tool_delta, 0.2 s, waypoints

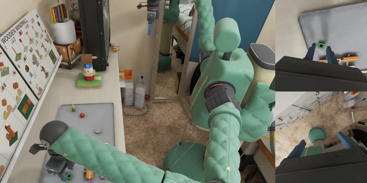R 105 476 1269, 0 100 0, 15 0 99, 110. L -226 698 405, 1 100 0, 25 0 97, 36. Base. Camera 1714, 3 61 79, 100 -5 0

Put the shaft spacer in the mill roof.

R500500500500500500500 L499501514500500500500 B500500500
